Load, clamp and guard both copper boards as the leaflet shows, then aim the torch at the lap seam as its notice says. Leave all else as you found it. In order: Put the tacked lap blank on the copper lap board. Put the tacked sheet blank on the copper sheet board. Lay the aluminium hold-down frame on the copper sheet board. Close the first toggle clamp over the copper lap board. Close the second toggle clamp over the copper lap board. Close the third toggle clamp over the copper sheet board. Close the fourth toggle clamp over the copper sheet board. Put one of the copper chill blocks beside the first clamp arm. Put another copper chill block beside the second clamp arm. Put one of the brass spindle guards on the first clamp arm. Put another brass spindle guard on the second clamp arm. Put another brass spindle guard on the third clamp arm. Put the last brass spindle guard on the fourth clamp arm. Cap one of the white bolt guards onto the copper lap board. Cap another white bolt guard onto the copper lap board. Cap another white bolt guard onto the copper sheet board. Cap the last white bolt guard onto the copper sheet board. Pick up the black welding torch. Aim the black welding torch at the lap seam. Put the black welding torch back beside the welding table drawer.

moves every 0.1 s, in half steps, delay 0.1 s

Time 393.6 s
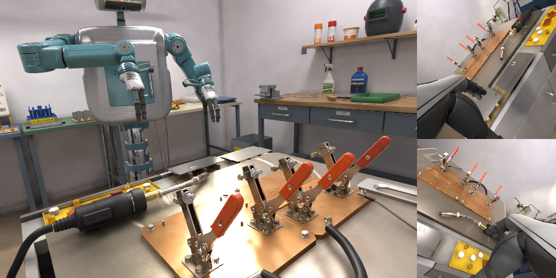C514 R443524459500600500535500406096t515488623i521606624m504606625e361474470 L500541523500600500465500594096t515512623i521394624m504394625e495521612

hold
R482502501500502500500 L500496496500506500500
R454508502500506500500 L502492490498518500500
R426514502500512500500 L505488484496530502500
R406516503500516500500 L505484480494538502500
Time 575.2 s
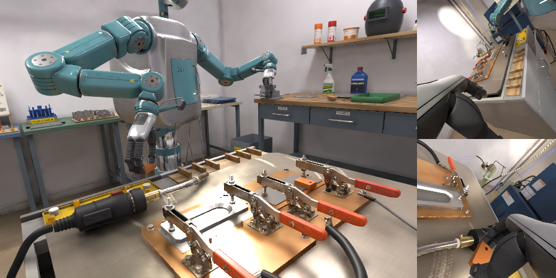C514 R459551410499600500473500404041t516518624i521574625m504575625e394489430 L572525570497598483516517597096t515512623i521394624m504394625e527500643

R603488483500468498500
R605488483500468498500
R607490483500466498500
R605494485500466498500
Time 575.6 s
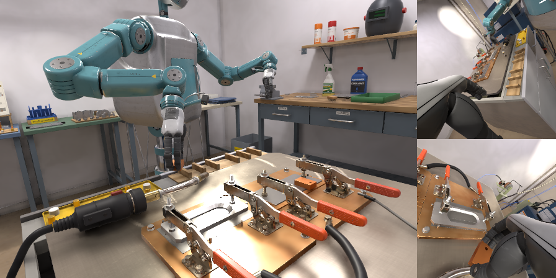C514 R481549406499600500496500400041t516518624i521574625m504575625e409494425 L572525570497598483516517597096t515512623i521394624m504394625e527500643

R605496485500466498500
R607496485500466498500
R607498485500468498500
R605498485500468498500
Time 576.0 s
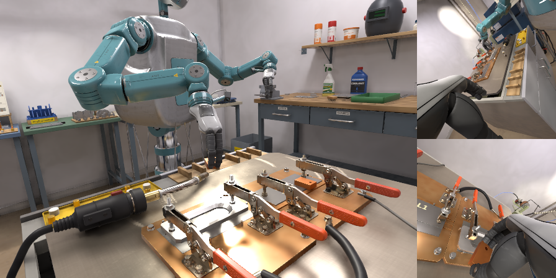C514 R500548403499600500518500402041t516518624i521574625m504575625e425501425 L572525570497598483516517597096t515512623i521394624m504394625e527500643

R605498483500466498500t501527493
R605498483500466498500
R605498485500468498500
R601498487500470496500
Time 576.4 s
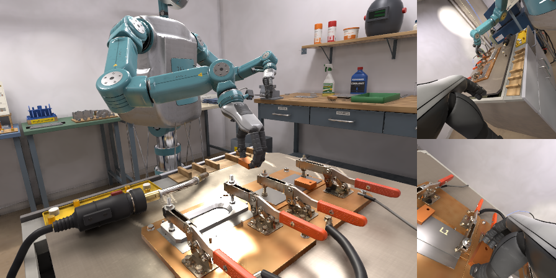C514 R525547398498600500544501410041t515518624i521574625m504575625e442504426 L572525570497598483516517597096t515512623i521394624m504394625e527500643

R581498490500474496500
R556498495500482498500
R530500499500490498500
hold
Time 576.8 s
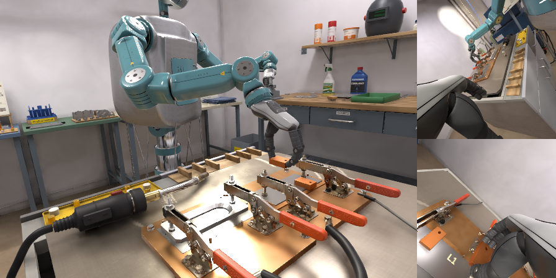C514 R543547396499600500559501420041t515518624i521574625m504575625e456502429 L572525570497598483516517597096t515512623i521394624m504394625e527500643

hold
R500500500
hold
R500504500
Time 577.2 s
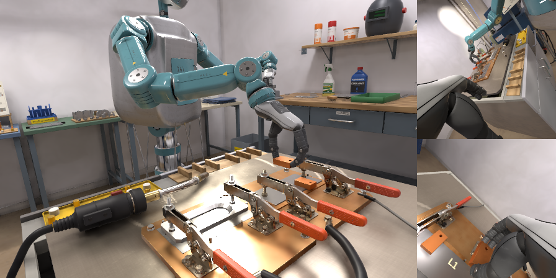C514 R544547396500600500561500421041t515518624i521574625m504575625e457502429 L572525570497598483516518597096t515512623i521394624m504394625e527500643

R498528500e500502500
R498554498
R500566498
R500566500
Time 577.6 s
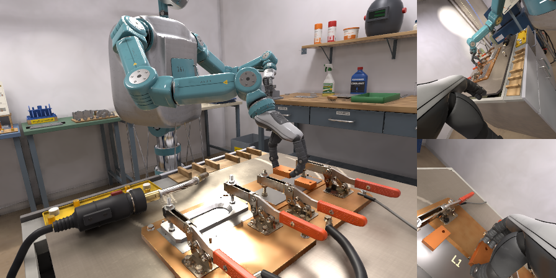C514 R544555395500600500561500421041t515518624i521574625m504575625e457503430 L572525570497598483516518597096t515512623i521394624m504394625e527500643

R500552502
R498534502
R500516502
hold
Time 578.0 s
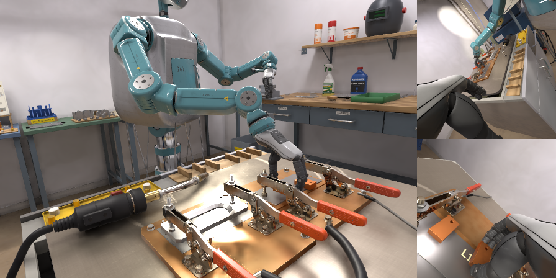C514 R544565396500600500561500421041t515518624i521574625m504575625e458506433 L572525570497598483516518597096t515512623i521394624m504394625e527500643

hold
hold
R500502498
R500506498
R502510500
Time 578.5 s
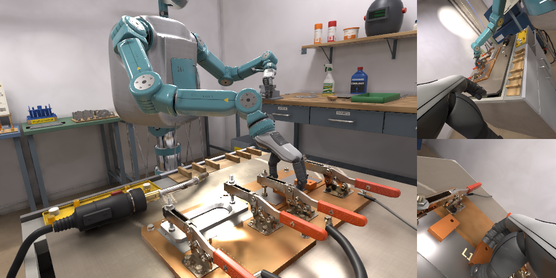C514 R544566395500600500561500421041t515518624i521574625m504575625e459506433 L572525570497598483516518597096t515512623i521394624m504394625e527500643

R500510502
R500506500
hold
hold
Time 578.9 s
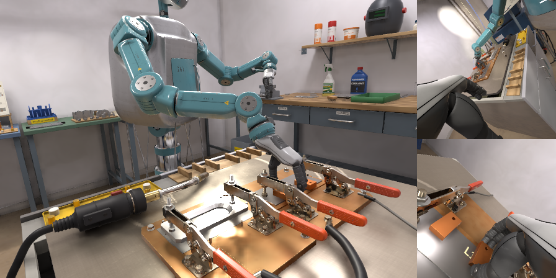C514 R544567395500600500561500421041t515518624i521574625m504575625e459507434 L572525570497598483516518597096t515512623i521394624m504394625e527500643

hold
R500500502t501514498i500491499m500495499
Rt499500500i500499500m500499500
Rt500499500i500501500m500501500
R500500500t500499500i500501500m500502500
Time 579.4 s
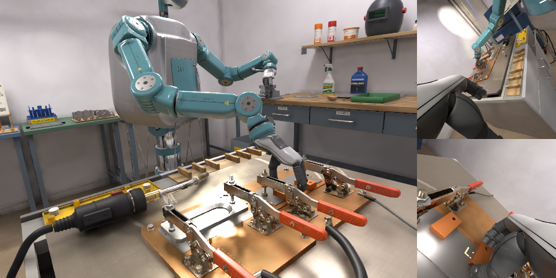C514 R544567396500600500561500421043t515517625i521575625m504575626e459507434 L572525570497598483516518597096t515512623i521394624m504394625e527500643

Rt500499500i500502500m500502500
Rt500498500i500503500m500503500
Rt500494500i500507500m500506500
Rt500495500i500505500
Rt500497500
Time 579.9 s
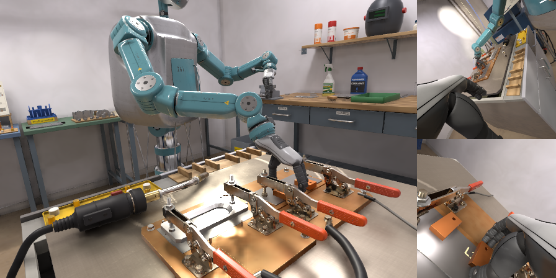C514 R544567396500600500561500421051t515513625i521580625m504580626e459507434 L572525570497598483516518597096t515512623i521394624m504394625e527500643

hold
R500486500t500501500
R500462500
R500438500
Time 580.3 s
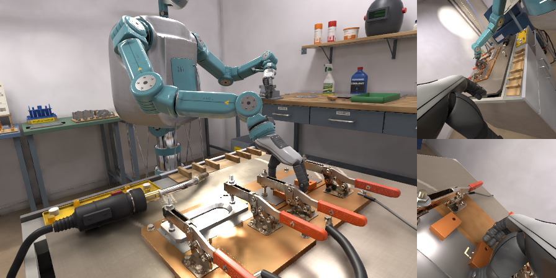C514 R544566396500600500561500421057t515511625i521582625m504583626e459507434 L572525570497598483516518597096t515512623i521394624m504394625e527500643

R500422500m500499500
R500424500
R498438500
R498462502
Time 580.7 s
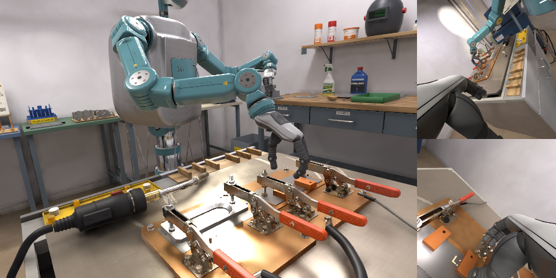C514 R544551396500600500561500421056t515512625i521582625m504582626e457503430 L572525570497598483516518597096t515512623i521394624m504394625e527500643

R500482500500500502500
hold
hold
hold
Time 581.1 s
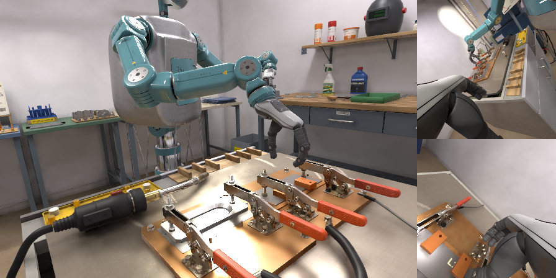C514 R544546396499600500561500421056t515512625i521582625m504582626e457502429 L572525570497598483516518597096t515512623i521394624m504394625e527500643

Rt500499500i500501500m500501499
Rt500494501i501507501m500504500
Rt500486501i501515501m501512501
Rt501481499i502517500m502519501
Rt501483497i502515498m502519499
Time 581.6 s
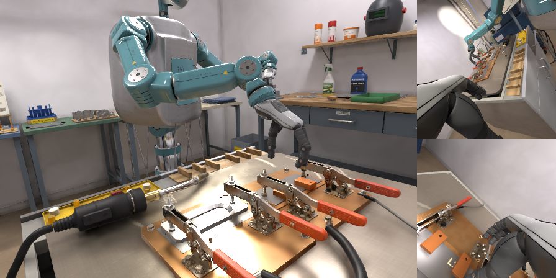C514 R544546396499600500561500421077t515501626i522595627m504591626e457502429 L572525570497598483516518597096t515512623i521394624m504394625e527500643

hold
hold
hold
hold
hold
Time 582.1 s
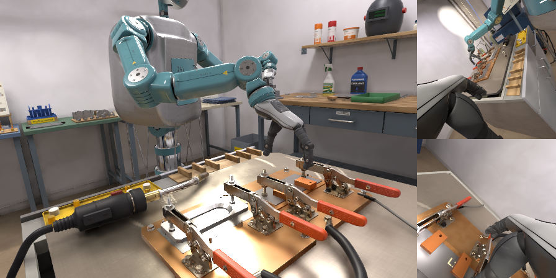C514 R544546396499600500561500421096t515488623i524604625m506606625e457502429 L572525570497598483516518597096t515512623i521394624m504394625e527500643

R494500502t500502501i500499500m500499500
R469502511500510500500t500512501i500494500m500493500
R439502521500520500500t500517501i500490500m500488500e447508487
R414502532500528500500i500491499m500487500
R402502537502532500500t500512500i500490499m500488500
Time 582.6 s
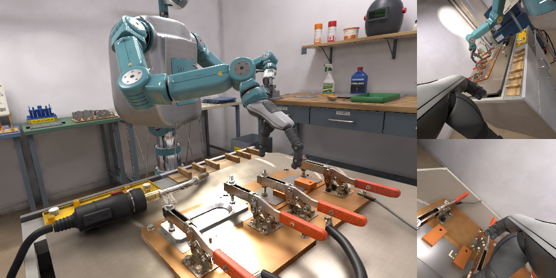C514 R537547398499600500555500416084t516499624i524596626m506599625e451503428 L572525570497598483516518597096t515512623i521394624m504394625e527500643

R396504537502534500500t500513500i500488500m500488500
R394504537500534502500t500513500i500487500m500488500
R394504539500536502500t500511500i500487500m500488500
R396506539502536502500t500509500i500488500m500488500e430492499
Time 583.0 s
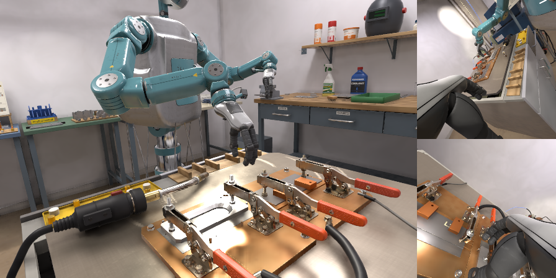C514 R516547406500600500533500406053t515514624i524582625m506583625e434505427 L572525570497598483516518597096t515512623i521394624m504394625e527500643

R396512539502536502500t500509500i500488500m500488500
R396518537500536502500t500508500i500496500m500490500
R396528537500534502500t500502500i500495500m500495500
R398534537502534502500t500503500m501497500
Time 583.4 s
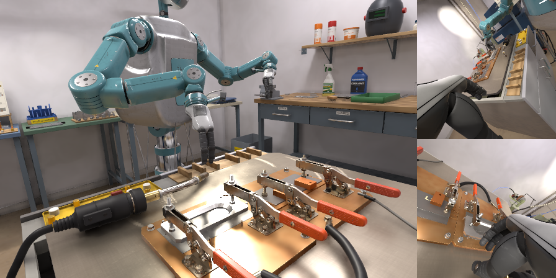C514 R493549414500600500508500400028t515525624i524568625m506568625e419503427 L572525570497598483516518597096t515512623i521394624m504394625e527500643

R400536537502536502500t500503499m500498499e439492517
R400536535500536502500t500501500m500499500e441490519
R400534535500534500500t500503500i500498500m500499500e441490523
R398532537500534502500t500507498i500496499m500497499e439490527
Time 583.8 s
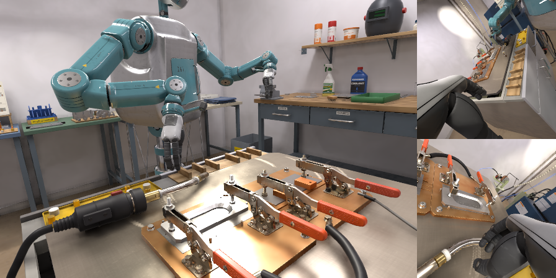C514 R472557422500600500482500402022t516528624i524565625m506565625e405501431 L572525570497598483516518597096t515512623i521394624m504394625e527500643

R398530537500536502500t499500500i500501500m500500501e440486531
R400530539500536502500t500498501m500501501e438486535
R400530537500534500500t500496501e440482537
R404528535500532500500e442480539
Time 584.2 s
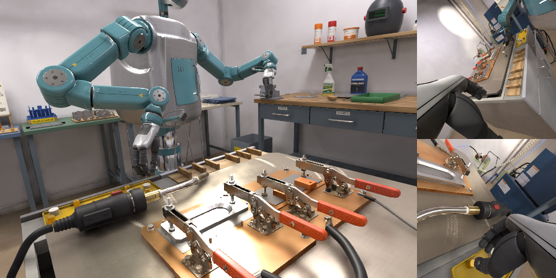C514 R450563430500600500457500410020t515530624i524564625m506565626e392498438 L572525570497598483516518597096t515512623i521394624m504394625e527500643

R421522528500528502500e454482534
R441516521500520502500
R467510512500510502500
hold
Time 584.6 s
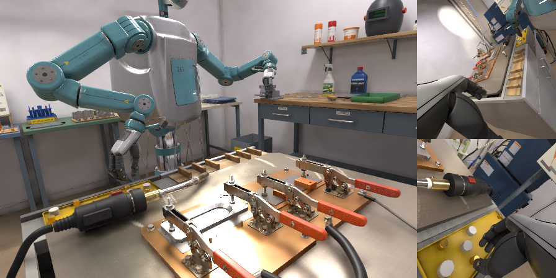C514 R433568437500600500440500420022t515528624i524565625m506565626e382494445 L572525570497598483516518597096t515512623i521394624m504394625e527500643

hold
hold
R502518496
R504536494
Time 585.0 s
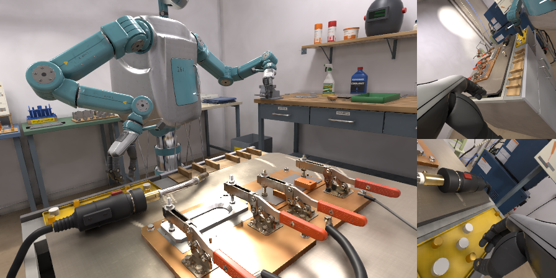C514 R432568437500600500439500421022t515528624i524565625m506565626e381494446 L572525570497598483516518597096t515512623i521394624m504394625e527500643

R504538496
R502530500
R500516500
hold
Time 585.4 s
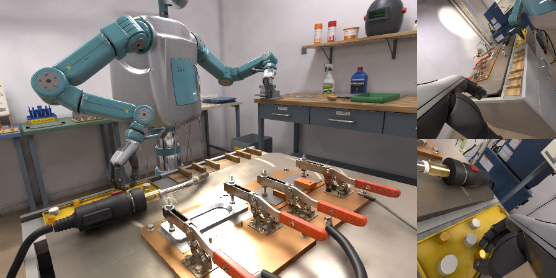C514 R432576437499600500439500421022t515528624i524565625m506565626e382498448 L572525570497598483516518597096t515512623i521394624m504394625e527500643

hold
R500500500
Rt500503500i500498500m500496500
Rt500505500i500495500m500494500
Rt500505500
Rt500504500i500495500m500494499
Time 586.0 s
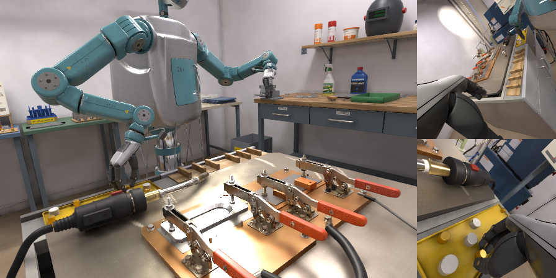C514 R432576436500600500439500421017t515531624i524563625m506562626e382499448 L572525570497598483516518597096t515512623i521394624m504394625e527500643

Rt500504500i500495500m500494500
Rt500499500i500495500m500499500
Ri500495500
Rt500504499i500499499m500497498
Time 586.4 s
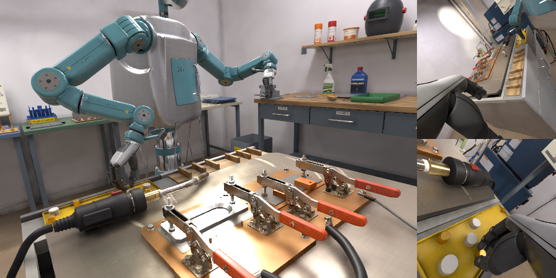C514 R432576436500600500439500421010t515533625i524558626m506558626e382499448 L572525570497598483516518597096t515512623i521394624m504394625e527500643

Rt500510498i499499499m500495498
hold
Rt500508498i499498499
Ri500497499
